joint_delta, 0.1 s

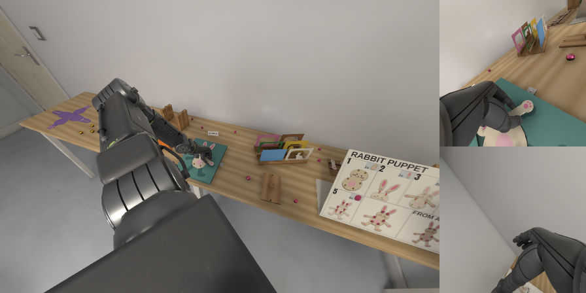R joints 53 72 -23 128 41 -61 129, 541 -279 548, 75 63 -21, 65 -76 5, 81, tips 13 -10 103, 18 89 104, 3 90 105, -11 90 102, -24 88 86. L joints 8 95 -70 94 78 12 34, 327 522 35, 6 -24 -97, -97 -25 0, 4, tips 13 -29 104, 13 -52 105, 6 -37 53, -8 -36 47, -18 -35 43. Torso joints 758. Base. Head 56 46. Camera 97 68 669, 39 58 -72, 83 -56 0

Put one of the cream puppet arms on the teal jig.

L501491498491505501492496t502484494i503515495m500500500r500500500l501501501 B500500500 E499500
